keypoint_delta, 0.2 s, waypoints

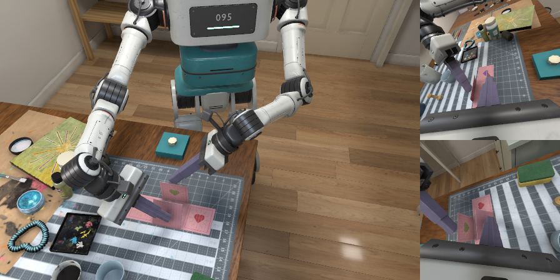R -124 715 407, 58 81 5, -46 37 -81, 0. L -102 682 504, -74 65 -14, 6 28 96, 0. Base. Camera 767, 0 72 69, 100 1 0

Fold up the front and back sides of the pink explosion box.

R500500500500501501500501501 L495511478500501504500498495 B500500500
